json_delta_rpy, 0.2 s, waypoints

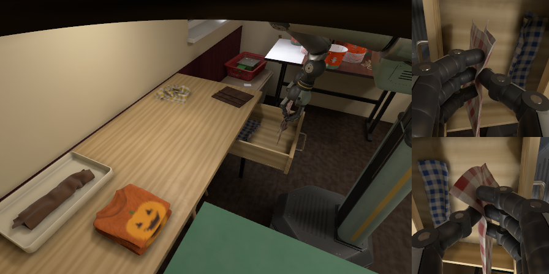R 351 -146 873, 19 -5 -98, -98 -2 -19, 0, tips 0 -7 143, 23 5 145, 0 10 146, -23 6 145. L 349 27 873, 19 4 -98, 98 -1 19, 0, tips 0 6 142, 23 -5 145, 0 -11 146, -23 -6 145. Base. Camera 318 939 1446, 33 -70 -64, -90 -43 1

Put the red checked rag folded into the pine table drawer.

{"right": {"position": {"x": -13.8, "y": 0.2, "z": -20.7}, "rotation": {"roll": 0.0, "pitch": -0.9, "yaw": 0.0}, "thumb": {"thumb_x": 0.0, "thumb_y": 4.8, "thumb_z": -2.3}, "index": {"index_x": 0.0, "index_y": 0.3, "index_z": 0.1}, "middle": {"middle_x": 0.0, "middle_y": -5.2, "middle_z": -1.7}, "ring": {"ring_x": 0.0, "ring_y": -1.9, "ring_z": -0.8}}, "left": {"position": {"x": -14.8, "y": 1.4, "z": -20.6}, "rotation": {"roll": 0.5, "pitch": -1.0, "yaw": 0.0}, "thumb": {"thumb_x": 0.0, "thumb_y": -4.3, "thumb_z": -2.1}, "index": {"index_x": 0.0, "index_y": -0.7, "index_z": 0.0}, "middle": {"middle_x": 0.0, "middle_y": 6.0, "middle_z": -2.1}, "ring": {"ring_x": 0.0, "ring_y": 1.2, "ring_z": -0.4}}, "base": {"forward": -0.1, "left": -0.1, "turn_left": 0.0}}
